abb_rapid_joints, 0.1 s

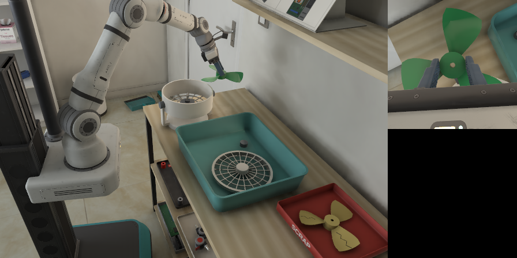R joints -38 32 84 -29 46 -116, 636 347 233, 48 -7 -88, -16 -99 0, 44. Torso joints 454. Base. Camera 293 -967 866, 14 80 -58, 99 -16 2
MoveAbsJ [-37.7,32.4,84.3,-28.8,46.4,-116.3], vmax, fine, tool0;
g_MoveTo 44.0;
Set_torso [453.8];
Set_base [0.0,0.0,0.0];

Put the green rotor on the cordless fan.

MoveAbsJ [-40.0,26.2,94.8,-31.4,44.9,-108.7], vmax, fine, tool0;
g_MoveTo 34.0;
Set_base [0.2,0.0,0.0];
